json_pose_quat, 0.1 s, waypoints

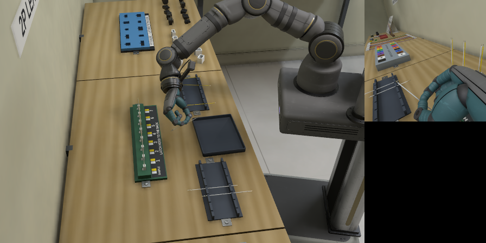R 453 318 898, -69 40 -60, 51 86 -2, 0, tips 15 34 91, 16 42 92, 5 38 54. Base. Camera 324 1222 1647, 12 -77 -63, -99 -16 0
{"arm": {"position": [0.453, 0.318, 0.898], "rotation": [0.433, -0.240, -0.862, -0.109], "gripper": 0.000, "thumb": [0.015, 0.034, 0.091], "index": [0.016, 0.042, 0.092], "middle": [0.005, 0.038, 0.054]}, "base": [0.000, 0.000, 0.000]}

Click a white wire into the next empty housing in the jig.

{"arm": {"position": [0.507, 0.265, 0.918], "rotation": [0.552, -0.351, -0.714, -0.249], "thumb": [0.015, 0.039, 0.088], "index": [0.017, 0.037, 0.088]}}
